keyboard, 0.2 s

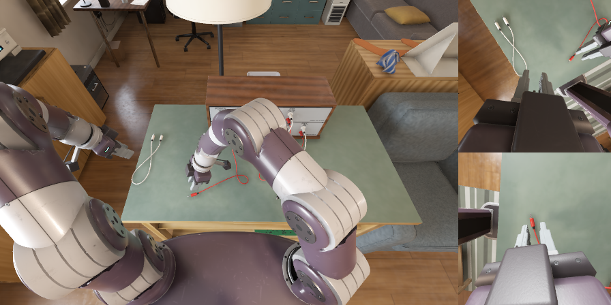R -132 704 334, -34 93 -11, -32 -1 95, 24. L -336 552 377, 25 92 29, 76 0 -65, 24. Base. Head 0 55. Camera 787, 0 83 56, 100 0 0

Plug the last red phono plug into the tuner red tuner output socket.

R> a3 f14 s8 k1 q4 j2
